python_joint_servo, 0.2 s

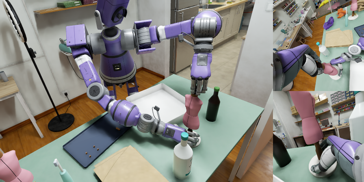R joints 82 -10 -77 43 124 -15 -23, 539 300 32, -22 79 -57, 87 42 25, 63, tips 16 9 124, 21 87 125, 4 87 125, -13 87 122. L joints 148 62 -104 93 100 -73 7, 546 293 293, -16 7 -98, -90 40 18, 18, tips 17 -30 124, 21 -63 125, 4 -63 125, -13 -57 122. Torso joints 376. Base. Camera 1063 21 661, -83 7 -55, 15 99 -9
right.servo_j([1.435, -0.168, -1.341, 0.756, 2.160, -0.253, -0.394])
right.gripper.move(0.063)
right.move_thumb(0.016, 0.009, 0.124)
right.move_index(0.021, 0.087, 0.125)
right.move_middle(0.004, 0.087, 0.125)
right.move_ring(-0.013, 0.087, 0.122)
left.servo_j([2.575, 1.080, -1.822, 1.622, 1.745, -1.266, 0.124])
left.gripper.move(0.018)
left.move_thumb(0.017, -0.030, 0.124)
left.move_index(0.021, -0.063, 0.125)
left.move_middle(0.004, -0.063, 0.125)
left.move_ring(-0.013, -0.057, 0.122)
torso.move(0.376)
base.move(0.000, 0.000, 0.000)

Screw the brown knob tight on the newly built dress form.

right.servo_j([1.414, -0.175, -1.323, 0.739, 2.155, -0.255, -0.431])
right.gripper.move(0.071)
right.move_thumb(0.001, 0.001, 0.122)
right.move_ring(-0.015, 0.083, 0.122)
left.servo_j([2.498, 1.030, -1.753, 1.447, 1.980, -1.345, -0.513])
left.gripper.move(0.003)
left.move_thumb(0.015, -0.038, 0.122)
left.move_index(0.021, -0.060, 0.124)
left.move_middle(0.004, -0.062, 0.124)
